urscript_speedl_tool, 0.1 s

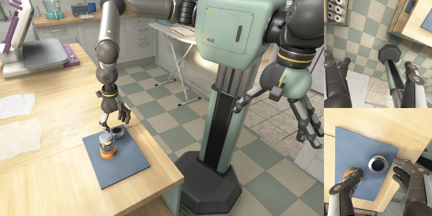R -189 545 633, 0 100 1, 59 -1 81, 72, tips 0 -45 145, 23 44 147, 0 44 147, -23 44 147. L 256 296 362, 0 100 0, -74 0 67, 126, tips 0 76 145, 23 -102 130, 0 -74 147, -23 -102 130. Base. Camera 619, 1 59 81, 100 -1 0

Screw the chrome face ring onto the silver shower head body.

speedl(in_tool([-0.004, -0.002, 0.039, 0.00, 0.00, 0.00]), a=5) # right
rq_move(115) # right
set_thumb([0.000, 0.039, 0.000]) # right
set_index([0.000, -0.023, 0.000]) # right
set_middle([0.000, -0.009, 0.000]) # right
set_ring([0.000, -0.023, 0.000]) # right
speedl(in_tool([0.000, 0.000, 0.000, 0.00, 0.00, 0.00]), a=5) # left
rq_move(0) # left
set_thumb([0.000, 0.000, 0.000]) # left
set_index([0.000, 0.000, 0.000]) # left
set_middle([0.000, 0.000, 0.000]) # left
set_ring([0.000, 0.000, 0.000]) # left
set_base([0.000, 0.000, 0.00])
